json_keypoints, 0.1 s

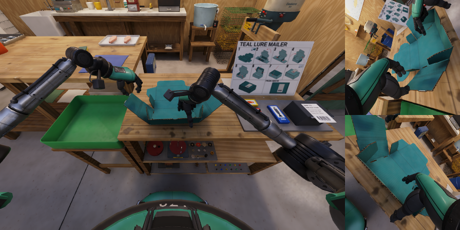R 435 -58 102, -19 -5 -98, 94 29 -19, 96, tips 15 -12 123, 24 106 124, 6 106 126, -10 41 66, -22 39 60. L 540 186 155, 20 5 -98, -48 88 -5, 34, tips 15 -23 124, 23 -71 125, 6 -71 125, -10 -40 66, -22 -39 59. Base. Head 0 46. Camera 115 0 496, 64 0 -77, 0 -100 0
{"right": {"points": [457.6, -51.2, 220.0, 380.8, -74.3, 113.6, 489.6, -41.0, 91.1], "thumb": [14.9, -12.1, 123.0], "index": [23.8, 105.6, 124.4], "middle": [6.2, 106.2, 125.5], "ring": [-9.6, 40.6, 65.9], "little": [-21.6, 39.2, 59.9]}, "left": {"points": [516.0, 179.3, 272.1, 527.0, 209.0, 153.3, 552.8, 162.1, 156.0], "thumb": [15.2, -22.5, 124.3], "index": [23.3, -71.0, 125.3], "middle": [6.4, -71.2, 125.1], "ring": [-10.1, -40.1, 66.1], "little": [-21.6, -38.6, 59.2]}, "base": [0.0, 0.0, 0.000], "head": [-0.002, 0.798]}

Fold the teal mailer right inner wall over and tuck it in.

{"right": {"points": [450.6, -54.1, 184.5, 372.0, -73.9, 78.7, 482.5, -47.4, 55.3], "thumb": [14.9, -12.3, 123.6], "index": [23.8, 105.8, 124.3], "middle": [6.1, 106.3, 125.5], "ring": [-9.6, 40.7, 65.3], "little": [-21.4, 39.2, 60.0]}, "left": {"points": [534.4, 155.0, 262.1, 544.1, 191.3, 145.1, 562.7, 141.2, 143.3], "thumb": [15.3, -22.5, 123.9], "index": [23.7, -71.0, 126.1], "middle": [6.4, -71.4, 125.1], "ring": [-10.0, -40.2, 66.9], "little": [-21.4, -38.5, 59.3]}, "base": [-0.1, 0.0, 0.000]}
